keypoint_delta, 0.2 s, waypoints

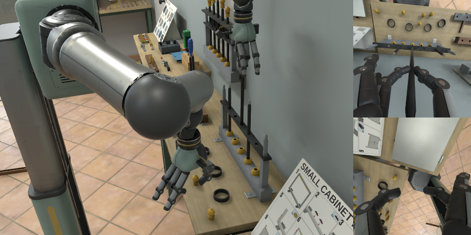R -7 620 726, 0 100 0, -84 0 -55, 44, tips 0 -32 129, 23 96 135, 0 30 131, -23 102 129. L 192 417 1118, -1 100 0, -20 0 98, 3, tips 0 11 144, 23 -77 146, 0 -10 146, -23 -78 145. Base. Camera 1618, -4 48 88, 100 8 0

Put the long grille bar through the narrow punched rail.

R500500500503500502496500497t500500500i500504496m500501500r500500501 L500499500502501496500501505t500473483i500499499m500542469r500500500 B500500500
